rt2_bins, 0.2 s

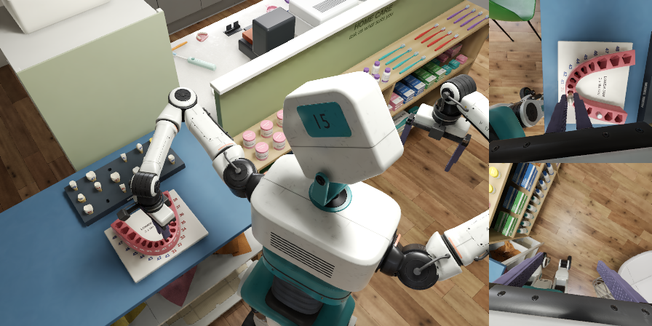R 412 -155 293, 0 0 -100, 0 -100 0, 128. L -124 432 112, -1 0 -100, 18 98 0, 16. Base. Camera -471 -140 1235, 50 35 -79, 54 -84 -4

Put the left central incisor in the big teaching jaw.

0 128 128 128 128 128 128 0 127 128 117 128 128 128 255 128 128 128
